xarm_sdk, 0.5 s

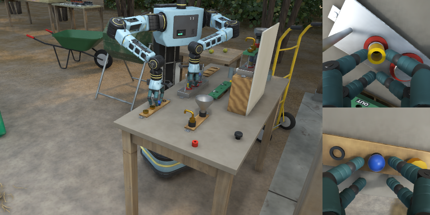R 410 -393 865, 0 0 -100, 59 -81 0, 33, tips 19 -25 131, 19 25 131, -19 24 131, -19 -24 131. L 365 -110 900, 0 1 -100, -88 48 0, 20, tips 19 18 131, 19 -18 131, -19 -7 127, -19 7 127. Base. Camera 1504 -1045 1481, -75 47 -46, 52 85 3
right.set_servo_cartesian([409.5, -392.8, 865.3, -180.0, 0.0, 36.1])
right.set_gripper_position(253)
right.move_thumb(18.5, -24.8, 131.0)
right.move_index(18.6, 24.6, 130.9)
right.move_middle(-18.6, 24.2, 131.1)
right.move_ring(-18.6, -24.3, 130.7)
left.set_servo_cartesian([365.4, -109.8, 900.3, 179.7, 0.2, -118.9])
left.set_gripper_position(150)
left.move_thumb(18.6, 18.3, 131.0)
left.move_index(18.6, -17.7, 130.8)
left.move_middle(-18.6, -7.3, 127.5)
left.move_ring(-18.6, 7.0, 127.3)
base.move(0.0, 0.0, 0.0)

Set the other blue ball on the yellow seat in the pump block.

right.set_servo_cartesian([409.5, -392.7, 865.6, -179.9, 0.0, 36.1])
right.set_gripper_position(131)
right.move_thumb(18.5, -16.3, 131.0)
right.move_index(18.6, 16.6, 130.9)
right.move_middle(-18.6, 16.3, 131.1)
right.move_ring(-18.6, -17.5, 130.6)
left.set_servo_cartesian([365.5, -109.9, 900.3, 179.7, 0.2, -118.9])
left.set_gripper_position(37)
left.move_thumb(18.6, 9.9, 128.0)
left.move_index(18.6, -4.2, 126.0)
left.move_middle(-18.6, -6.0, 126.6)
left.move_ring(-18.6, 6.0, 126.8)
base.move(0.1, 0.0, 0.0)
